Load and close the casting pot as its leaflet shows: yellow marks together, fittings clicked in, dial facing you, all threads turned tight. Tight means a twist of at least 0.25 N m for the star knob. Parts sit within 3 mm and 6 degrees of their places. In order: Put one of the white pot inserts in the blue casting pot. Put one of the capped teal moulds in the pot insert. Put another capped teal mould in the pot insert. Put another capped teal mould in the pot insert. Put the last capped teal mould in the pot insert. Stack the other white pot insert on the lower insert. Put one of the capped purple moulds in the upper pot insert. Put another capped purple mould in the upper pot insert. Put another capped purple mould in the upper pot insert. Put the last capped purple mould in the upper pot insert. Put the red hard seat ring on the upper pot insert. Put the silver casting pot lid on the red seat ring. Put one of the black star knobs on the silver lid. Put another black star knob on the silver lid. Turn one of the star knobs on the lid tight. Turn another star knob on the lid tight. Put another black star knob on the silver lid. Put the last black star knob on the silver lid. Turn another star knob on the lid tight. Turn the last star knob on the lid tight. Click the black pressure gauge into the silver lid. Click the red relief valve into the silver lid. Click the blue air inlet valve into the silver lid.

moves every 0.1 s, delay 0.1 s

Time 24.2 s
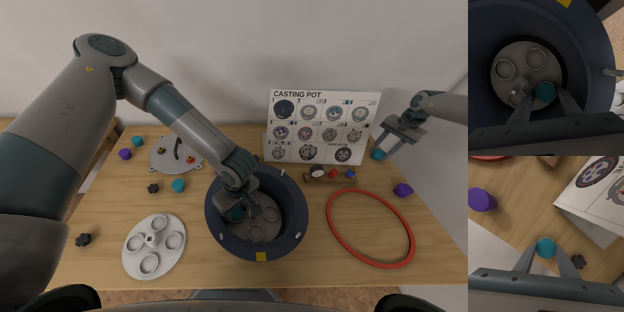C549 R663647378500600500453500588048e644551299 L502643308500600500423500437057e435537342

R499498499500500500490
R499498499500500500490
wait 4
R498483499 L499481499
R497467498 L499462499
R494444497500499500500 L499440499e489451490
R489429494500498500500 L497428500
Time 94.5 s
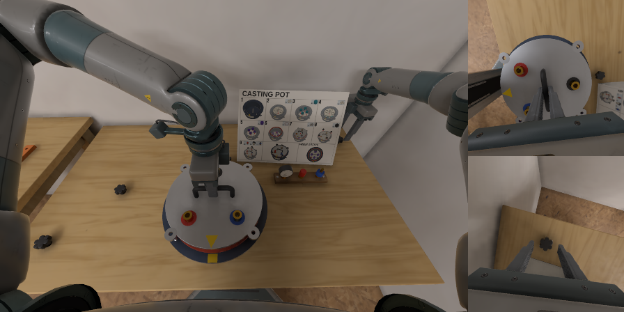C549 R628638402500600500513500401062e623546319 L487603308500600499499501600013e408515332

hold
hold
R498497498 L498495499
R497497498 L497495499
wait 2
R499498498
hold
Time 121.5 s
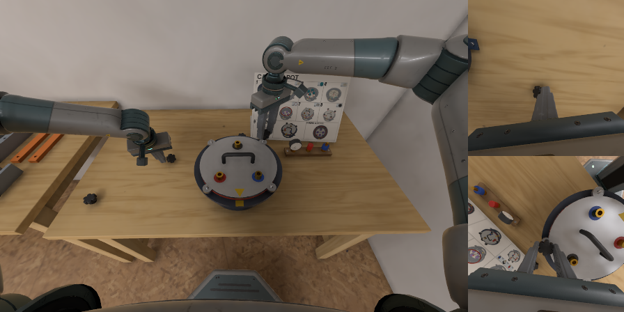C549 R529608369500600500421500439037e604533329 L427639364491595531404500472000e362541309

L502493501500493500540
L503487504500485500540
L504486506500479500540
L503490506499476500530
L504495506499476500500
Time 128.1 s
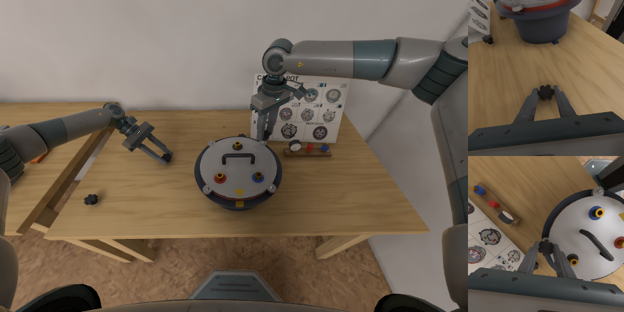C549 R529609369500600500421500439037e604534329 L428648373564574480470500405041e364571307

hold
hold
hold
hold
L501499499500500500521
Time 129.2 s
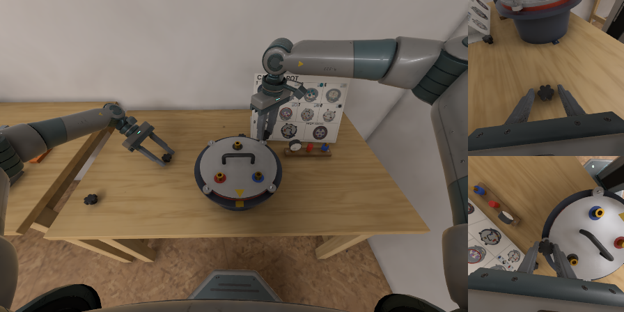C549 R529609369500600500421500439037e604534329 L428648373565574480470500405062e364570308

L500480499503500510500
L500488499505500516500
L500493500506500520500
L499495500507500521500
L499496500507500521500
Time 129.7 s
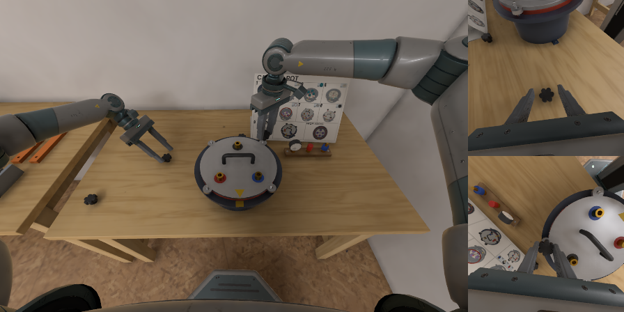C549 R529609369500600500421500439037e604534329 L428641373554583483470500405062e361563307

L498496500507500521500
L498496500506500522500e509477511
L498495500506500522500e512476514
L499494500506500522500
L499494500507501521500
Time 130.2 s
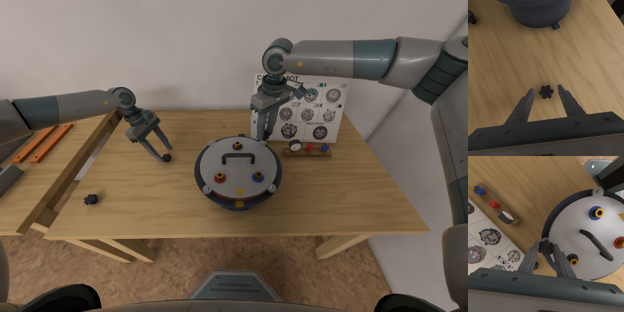C549 R529609369500600500421500439037e604534329 L427640373527596491470500404062e363554310

L498493499507501521500
L498494500505493518500
L499495500502478512500
L500497499501464506500
L501498499500457502500
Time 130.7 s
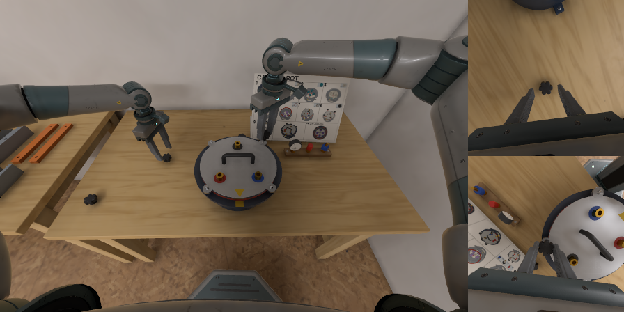C549 R529609369500600500421500439037e604534329 L426638373502600499477500403062e368547315

L500499499500462501500
L500499499500475500500
hold
hold
hold
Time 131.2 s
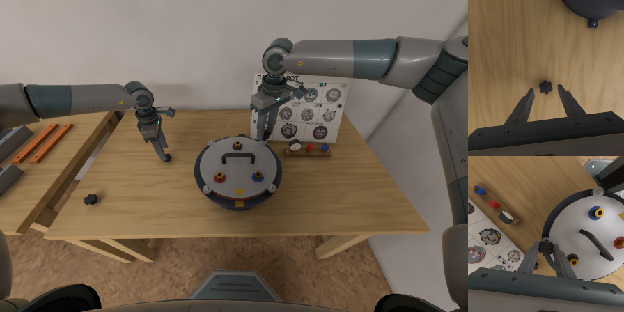C549 R529609369500600500421500439037e604534329 L426638373500600500521500402062e368547315

hold
L501509499500499500500
L501518499e505508505
L501525499e506512506
L501524499e505510505
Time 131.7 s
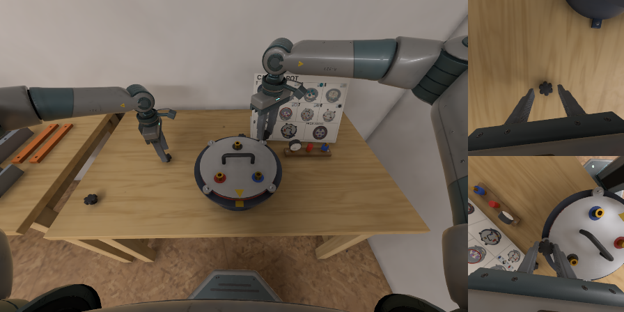C549 R529609369500600500421500439037e604534329 L426642373500600500522500403062e369549315

L500517499
L500508499
hold
L501499499500500500460
L501499499500500500460
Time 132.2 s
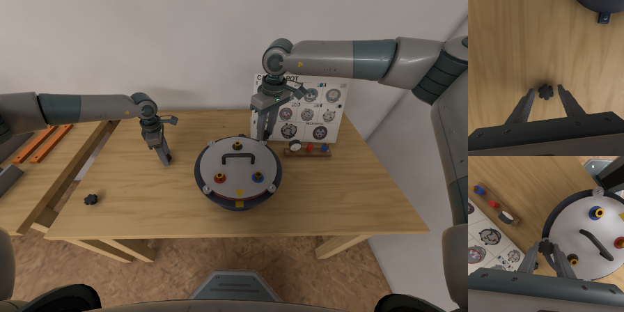C549 R529609369500600500421500439037e604534329 L426647373500600500523500403062e370551316

L501499499500500500460
L501499499501500500462
hold
hold
hold
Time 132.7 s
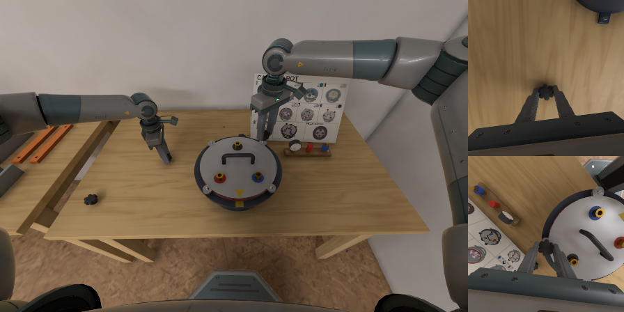C549 R529609369500600500421500439037e604534329 L426647373500600500522500403037e369551316

L503484496500494500500
L507470493500486500500
L515456484500474500500
L524452475499464500500
L531454466499456500500e502476500
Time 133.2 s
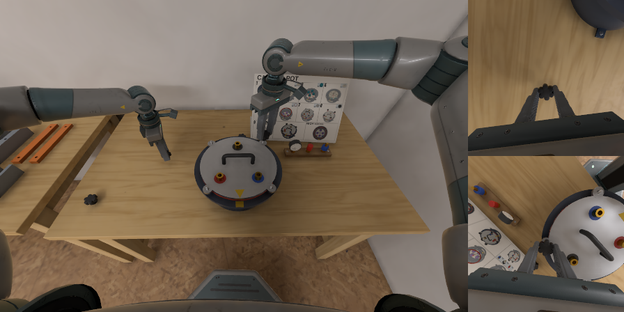C549 R529609369500600500421500439037e604534329 L429639371500600501539500408037e368548315

L536456462499453500500e505475502
L539459461499452500500e509475505
L540460460499452500500
L540461459499451500500
L539461458499451500500
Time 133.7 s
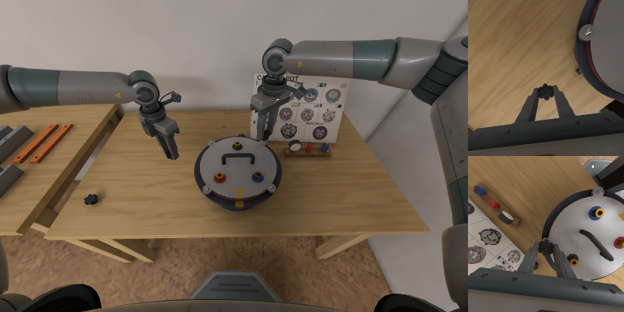C549 R529609369500600500421500439037e604534329 L443622356500600500586500450037e369538315

L540462458499451500500
L540463458499451500500e523471511
L542467456499451500500e528470513
L543472455500451500500e531469514
L545477453500452500500e534470515
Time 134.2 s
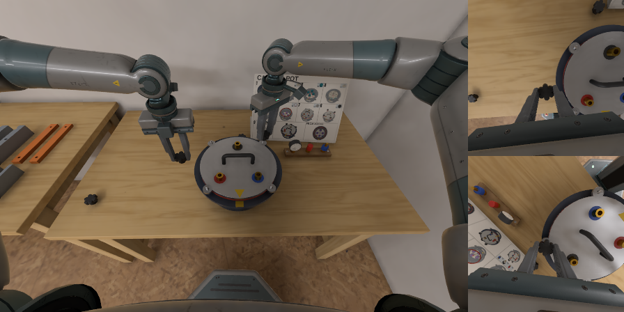C549 R529609369500600500421500439037e604534329 L459608340500600500599500515037e376527318

L545482453500453500500e540472517
L545490453499459500500e543475518
L543498456499467499500
L532509467499479499500
L519516479
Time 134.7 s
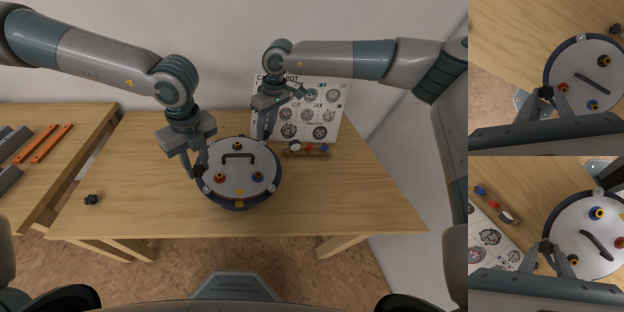C549 R529609369500600500421500439037e604534329 L476603322500600501575500566037e392515325

L508518490
L502515496
L500509498
hold
L501501499
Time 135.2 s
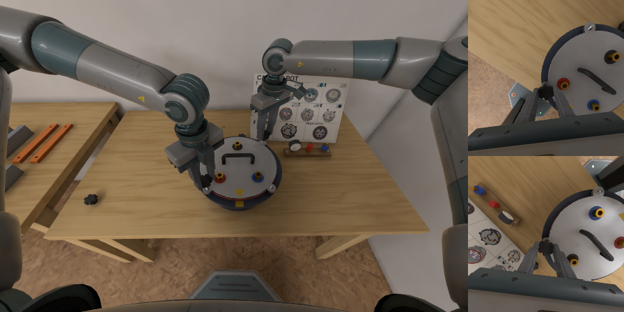C549 R529609369500600500421500439037e604534329 L479609319500600500571500571037e398518328

hold
hold
hold
R500503499 L499504500500500501500
R499507499 L499508500
R499510499 L500510500
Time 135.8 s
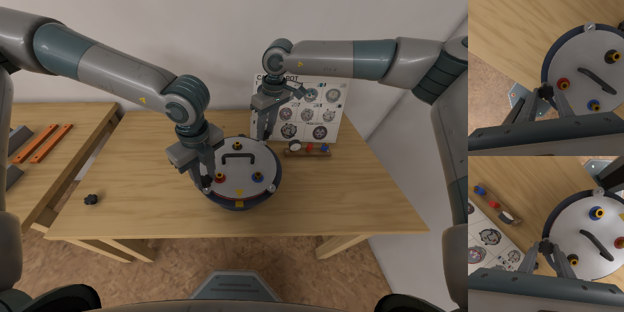C549 R529609369500600500421500439037e604534329 L479609319500600500571500571037e399518329

R499509499 L500509500
R500508499 L500508499
R500507499 L500508499
R500505499
L500503500
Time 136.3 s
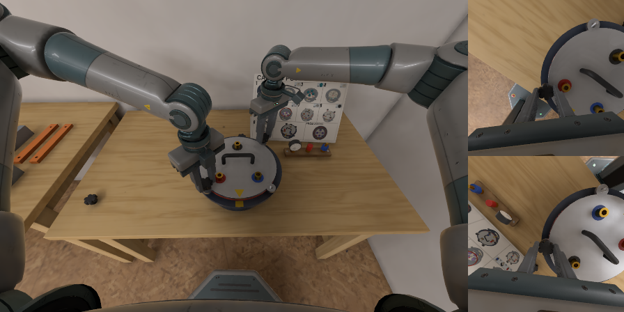C549 R529613369500600500421500439037e604536330 L479613319500600500571501571037e399521330

hold
hold
R500503499500512500500 L500503500501512500500
R500503499500526500500 L500503500501526500500e501503501
R500503499500546500500 L500503500501545500500
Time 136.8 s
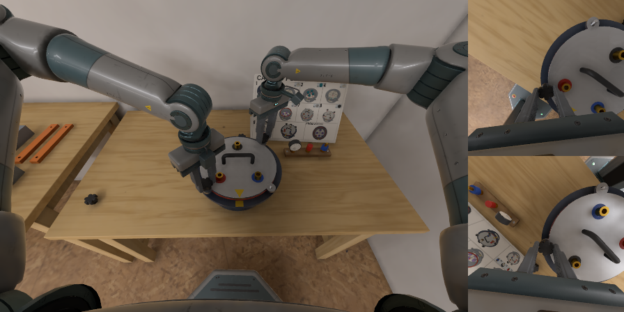C549 R529613370500600500418501443037e603536330 L479613319500600500574501567037e399521331

R500503499500560500500e499497500 L500503500501560500500
R500503499500569501500 L500503500500569500500
R500503499500572501500 L500503500500573500500e498509502
R501503499500574501500e498495500 L500503500500574500500
R501503499500574501500 L500503500500574500500
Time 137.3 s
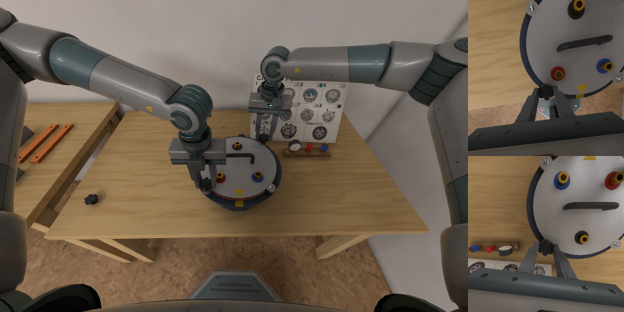C549 R528613370500600500403500522037e603535330 L479613319499600500599501490037e399523331

R501503499500575501500 L500503500500575500500
R501503499500575500500 L500502500500575500500e496511502
R501503499500575500500 L499502500500575500500
R501503498501574500500e498492499 L499502500500574500500e496509501
R501502498501574500500 L499502500500574500500
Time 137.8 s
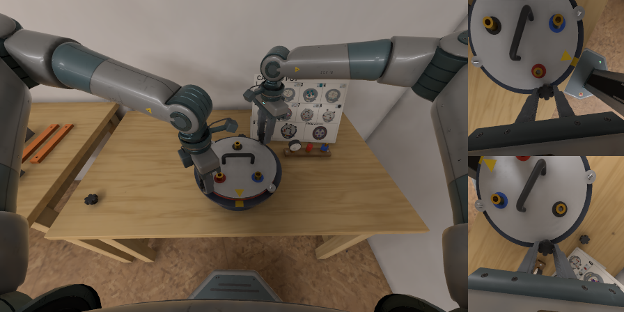C549 R528613370500600500468500595037e602532330 L479613319500600501543501410037e399526332

R501502498501574500500 L499502500500574500500e497507500
R501502498501575500500 L499502500499575500500
R501502498501575500500e497491499 L499502500499575500500
R501502498501575500500 L499502500499575500500
R501502498500574500500 L499502500499574500500e498509501
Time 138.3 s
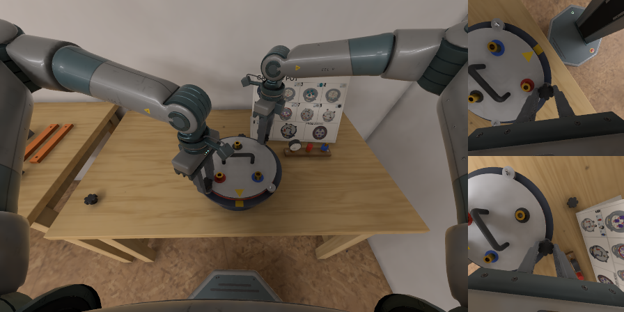C549 R528613370500600500564500577037e601528330 L479613319500600501446501416037e398528332

R501502498500574500500 L499502500499574501500
R501502498500574500500e494490500 L499502500500574501500
R501502498500574500500 L499502501500575501500
R501502498500575500500 L500502501500575501500e500508502
R501502498500575500500 L500502501500575501500
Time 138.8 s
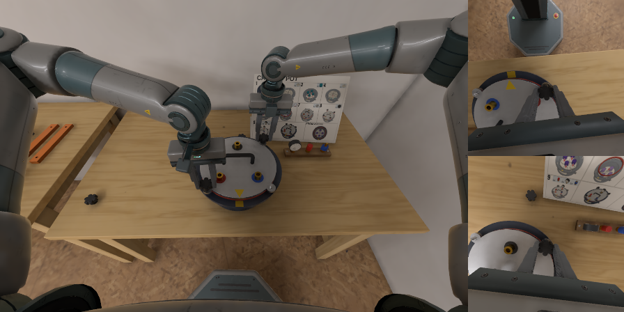C549 R529613370500600500599500486037e600523329 L479614319501600500400501502037e397531332

R500502498500575500500e491487499 L500502501500574501500e501506502
R500502498500574500500 L500502501500574501500
R500502498500574500500 L500502501500574501500e501506502
R500502498500574500500 L500502500500575501500
R500502498500571500500 L500502500500571501500e501505502
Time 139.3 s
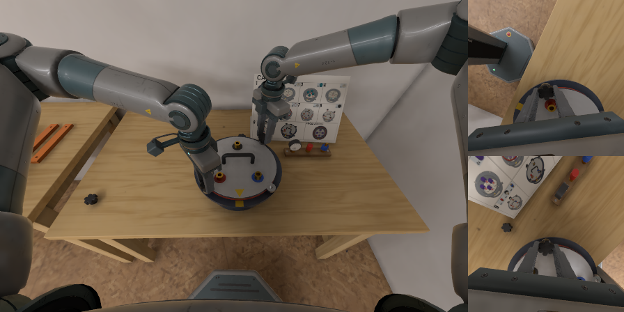C549 R529613370500600500540500408037e598517328 L479613319500600499449501586037e397533333

R500502498500552500500 L500502500500552500500
R500502499500530500500 L500502500501530500500
hold
hold
hold
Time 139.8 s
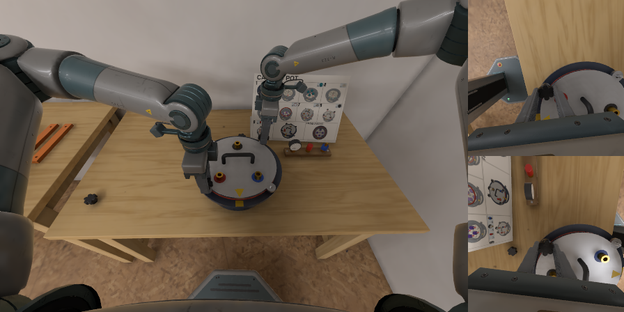C549 R529613369500600500486500401037e595513327 L479613319500600499502501600037e397534333

hold
R500502499500488500514 L500502500500488500514
R500502499500474500500 L500502500500474500500
R500502499500454500500e504511503 L500501500500454500500e501498500
R500499498500440500500 L500499499501440501500
R501498498500430500500 L500498498501430501500
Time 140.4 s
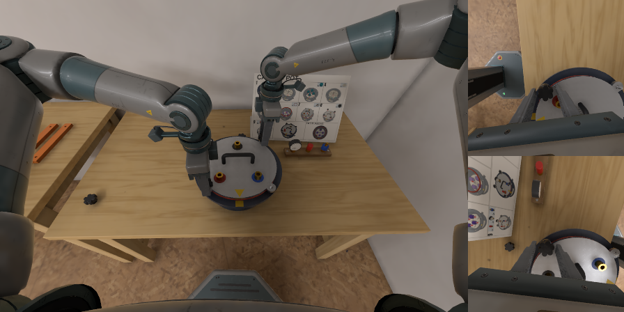C549 R529614369500600500508500400051e596515327 L479614319500600499480501598051e397535332

R501498498500426500500 L501499498501426500500e501496500
R501500499500425500500 L501499499500425500500
R500500500500425500500 L500500500500425500500e499495499
R499500499500425500500 L500500499500425500500
R500499499500425500500 L500500499500424500500e500493498
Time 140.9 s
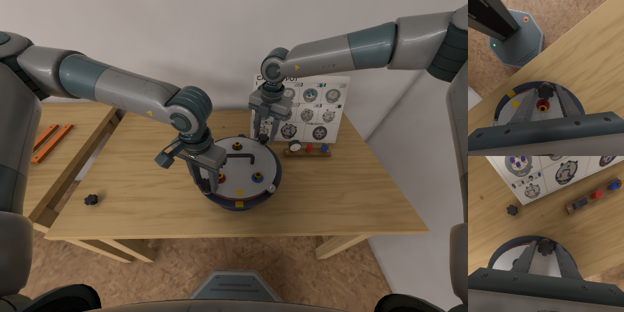C549 R529614369500600500588500452051e599522328 L479614319500600500407500537051e397533332

R500499499500425500500e503513502 L500499499501424500500
R500499499500424500500 L500499499501424500500
R500499499500424500500 L500499499500425500500
R500500499500424500500 L500499499500425500500e500496499
R500500498500425500500e502512502 L500499499500425499500
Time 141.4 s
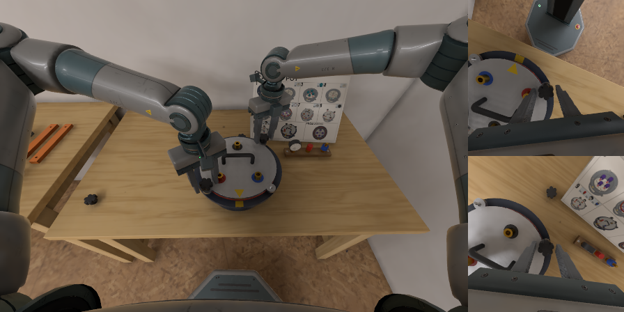C549 R528614369500600500585500552051e601526329 L479614319500600500421500438051e398530332

R500499499500425500500 L500499499501424500500
R500499499500425500500 L500499499501424500500
R500499499500424500500e501510502 L500500499500424500500e502494499
R500499499500424500500 L500500499500425500500
R500499499500424500500 L500500499500425500500
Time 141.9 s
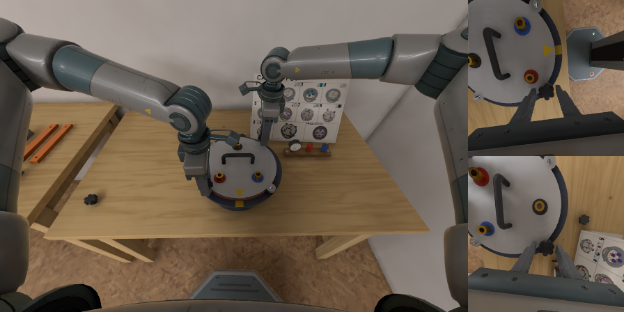C549 R529614369500600500498500600051e602530329 L479614319500600500514500401051e398527331

R500499499500425500500 L500499499501425500500
R500500499500425500500e500509502 L500499499501424500500e502494499
R500499499500425500500 L500499499501424500500
R501500499500424500500 L500499498500424500500
R500499498500424500500 L500499498500425500500e502493499
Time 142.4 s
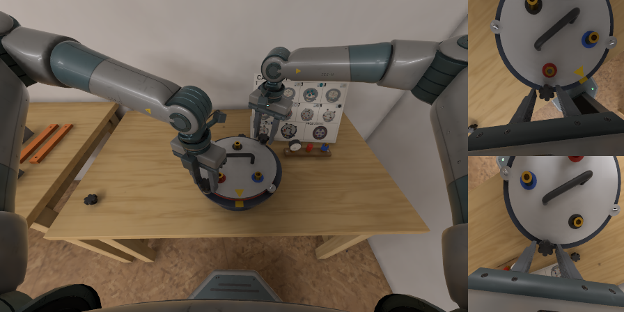C549 R528614369500600500413500549051e603534330 L479614319500600501593501462051e399524331

R500499499500428500500 L500499499500429500500
R500499499500448499500 L500499499500448500500
R500499499500471499500 L500500499500470500500
hold
R499499499500497500500
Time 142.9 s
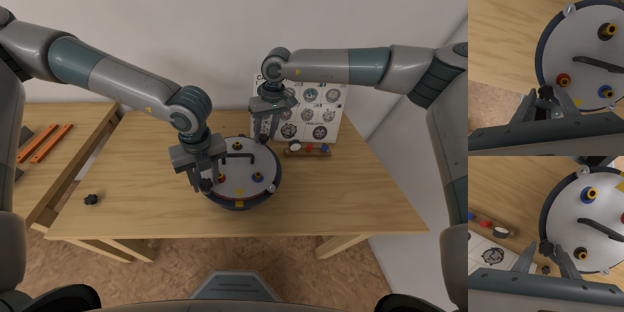C549 R529614369500600500406500466051e603537330 L479614319500600500589500545051e399522331

hold
L500499499
hold
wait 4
R499499498501512500460 L499499499500512500460
R499499498501526500460e499497500 L499499499500526500460
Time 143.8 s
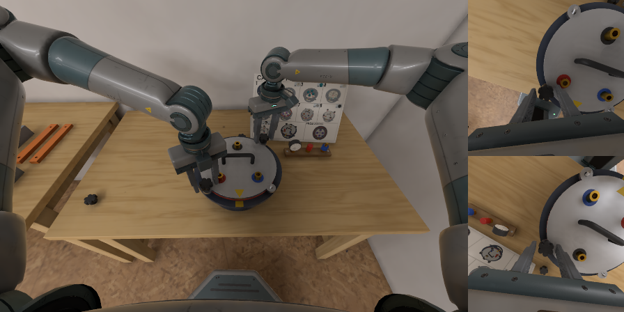C549 R529614369500600500407500464051e603537330 L479614319500600500588500547051e399522331

R499499499500544500461 L499500499500544500460e499505501
R499499499500557500500 L499500499500557500490
R500499499500565500500 L499500499500565500490
R500499499500568500500e498494500 L499500499500569500490e498508501
R500499499500569500500 L499500499500570500500
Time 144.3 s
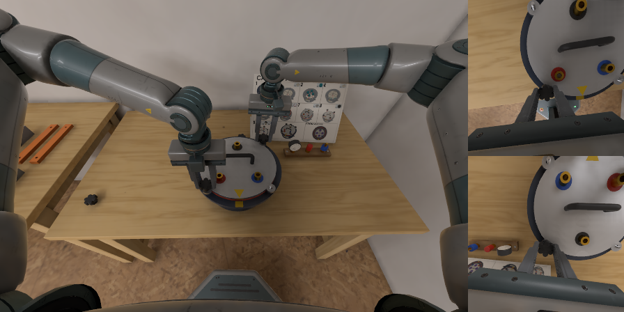C549 R528614369500600500402500519037e603535330 L479614319500600500600500493037e399524331

R500499499500570500500 L499499499500570500500
R500499499500570500500 L498499499500570500500e496507500
R500499498500570500500 L498499499500570500500
R500499498500570500500e498491499 L498499499500570500500
R500499498500570500500 L498499500500570500500
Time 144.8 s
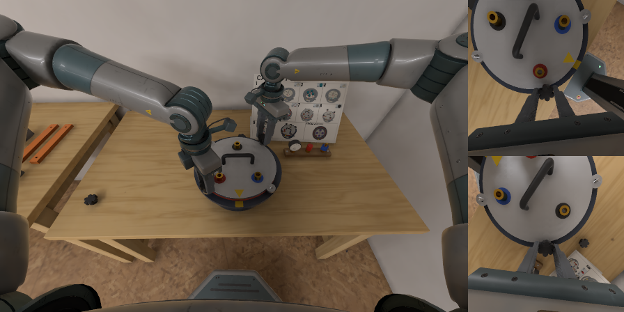C549 R528614369500600500459500591037e602532330 L479614319500600501551500414037e398526331

R500499498500570500500 L497499500500570500500e497505499
R500499498500570500500 L497499500500570501500
R500499498500570500500 L497499500500570501500
R500499498500569500500e496490499 L497499501500570501500
R500499498500569500500 L497499501500570501500e499506501
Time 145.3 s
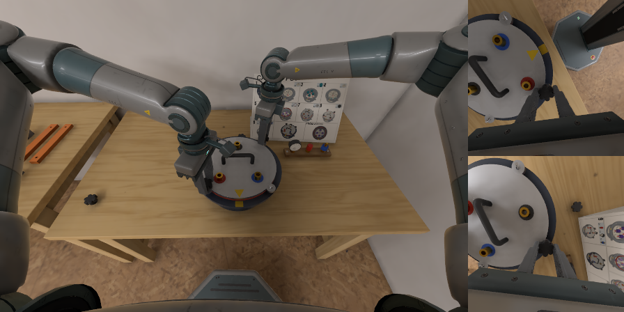C549 R528614369500600500552500585037e601529329 L479614318501600500458500409037e397529331

R500499497500569500500 L498499501501570501500
R500499497500570500500 L498499501501569501500
R500499497500570500500 L498499502501569501500e499505501
R500499497500570500500 L498499502501570500500
R499499497500570500500 L499499502501570500500e499503500
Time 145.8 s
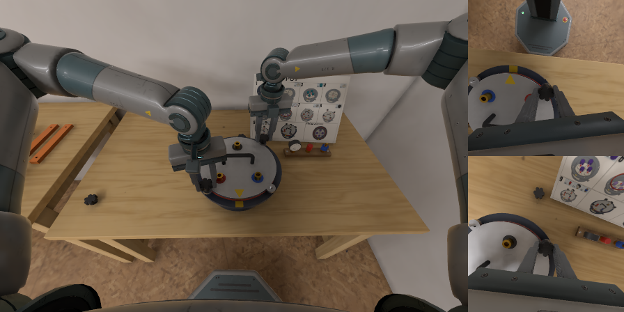C549 R528614369500600500600500506037e600524329 L479614318500600499402500483037e397532332

R499498497500570500500 L499499502501570500500
R499498497500570500500e492486499 L499499502501570500500
R499498497500569500500 L499499502501570500500
R499498498500569500500 L500499502501570500500
R499498498500569500500 L500499501500570500500e499505501
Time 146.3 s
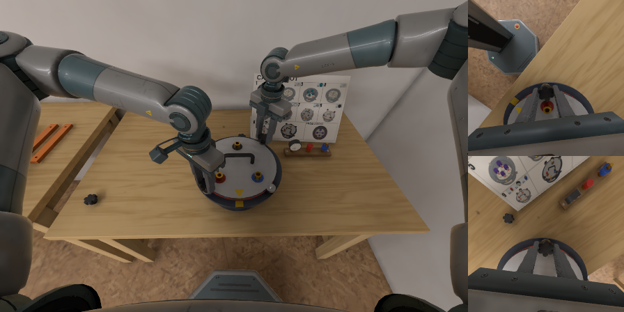C549 R529614369500600500562500421037e598519328 L479614318499600499430500571037e397533332

R499498498500566501500 L500499501500566499500
R499498498500549501500 L500499501500548499500
L500499501500527499500
R499498498500511500500 L500499500500511500500
hold
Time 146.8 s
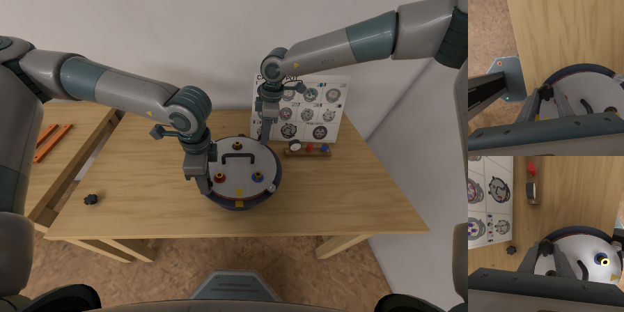C549 R529614369500600500488500401037e596514327 L479614319499600499501501600037e397535332

hold
hold
R499498498500487500514 L500499500500487500514
R499498498500473500500e501505502 L500499500500473500500
R499499499500453500500 L500499500500453500500
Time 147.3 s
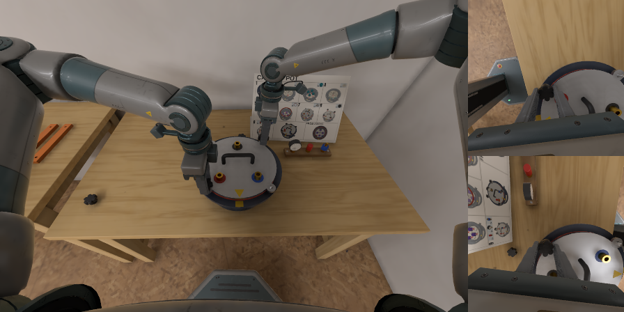C549 R528614369500600500487500401052e596514327 L479614319499600499503501600039e397535332

R500500499500439500500 L501499500501439500500e501493499
R500500500500430500500 L501499499501430500500
R501499499500427500500 L501499499501426500500
R501499499500425500500e506515503 L500499498500425500500e500495499
R500499499500425500500 L500499499500425500500
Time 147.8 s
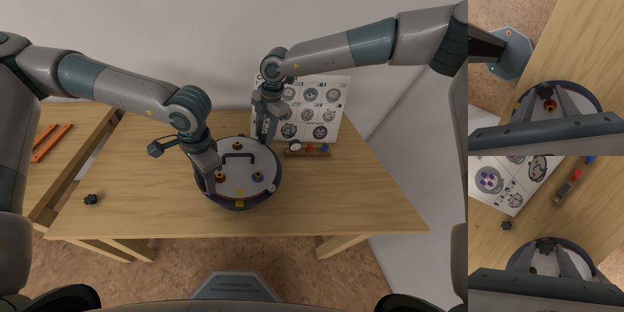C549 R528614369500600500561500421051e598519328 L479614319500600500431500572051e397533332

R500499499500424500500 L500499499500425500500
R500499499500425500500 L500499499500425500500e500495499
R500499499500425500500 L500499499500424500500
R500499499500425500500e503513502 L500499499500424500500
R500499499500424500500 L500499499500424500500e500495499
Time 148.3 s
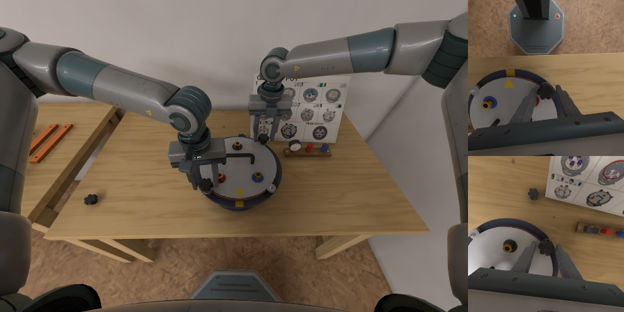C549 R528614369500600500599500513051e600525329 L479614319500600500403500477051e397531332

R500499499500424500500 L500499499500425500500
R500499499500424500500 L500499499501425500500e501493499
R500499499500425500500 L501499499501425500500
R500500499500425500500 L501499499501424500500
R500499499500425500500e501510502 L500499499500424500500e501494499
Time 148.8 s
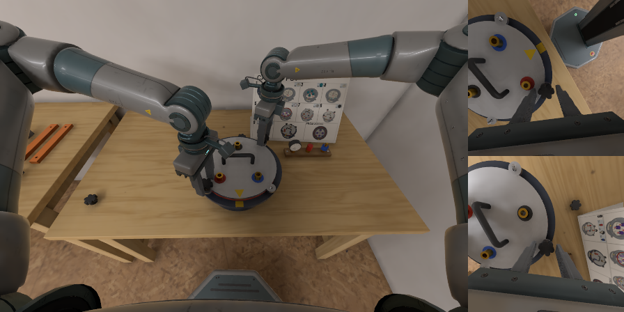C549 R528614369500600500539500592051e602529329 L479614319500600500471500404051e398528331

R500499499500424500500 L500500499500424500500
R500499499500424500500 L500500499501425500500
R500500498500424500500 L500499499501425500500e501494499
R500499499500425500500e499509502 L500499499501425500500
R500499499500425500500 L500499499500424500500
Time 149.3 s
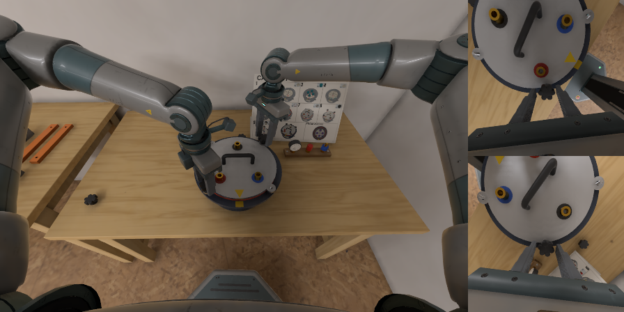C549 R528614369500600500440500580051e603533330 L479614319500600500569500427051e399526331

R500499499500425499500 L500499498500424500500e502493499
R500499499500424499500 L500499499500424500500
R500499499500428500500 L500499499501429500500
R500499499500448500500 L500499499501448500500
R500499499500470500500 L500499499500470500500
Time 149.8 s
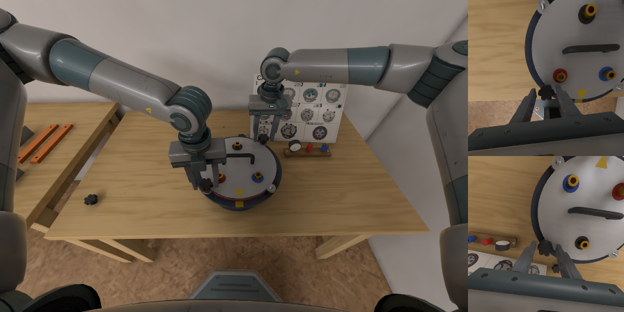C549 R528614369500600500401500488051e603536330 L479614319500600500597500522051e399523331

R500499499
hold
hold
hold
R500499499500513500460e498497500 L500500499501513500460e501499500
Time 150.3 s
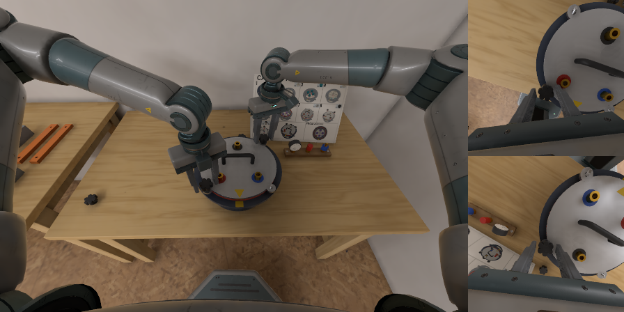C549 R528614369500600500407500463051e604537330 L479614319500600500588500547051e399523331

R500499499500527500460 L500500499501527500460
R500499499500546500460 L500499499500546500460
R499499499500560500490 L500499499500560500490
R499499499500570500490e497494500 L499499499500570500490e498508501
R500499499500574500490 L499499499500574500490
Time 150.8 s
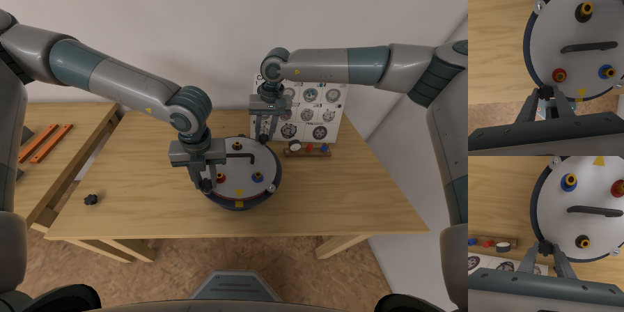C549 R528614369500600500401500512038e603536330 L479614319500600500600500499037e399524331

R500499499501575500500 L499499499500576500500
R500499499500576500500e497493500 L498499499500576500500e497507500
R500499499500576500500 L498499499500576500500
R500499498500576500500 L498499499500575500500
R500499498500576500500 L498499500500575501500e498507501
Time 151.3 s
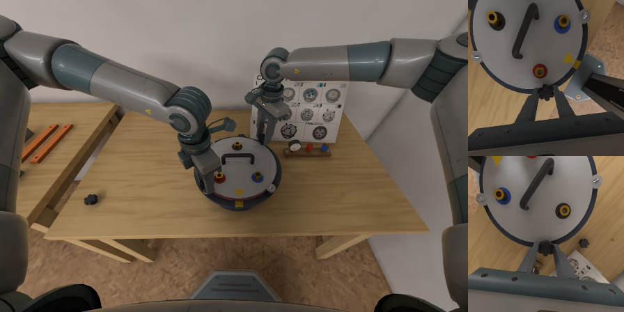C549 R528614369500600500460500592038e602532330 L479614319500600500550500413037e398526331

R500499498500576500500e498491499 L498499500500575501500
R500499498500575500500 L498499500500576500500
R500499498500575500500 L498499500500576500500e497506500
R500499498500575500500 L498499501500576500500
R500498498500576500500e495488499 L498499501501576500500
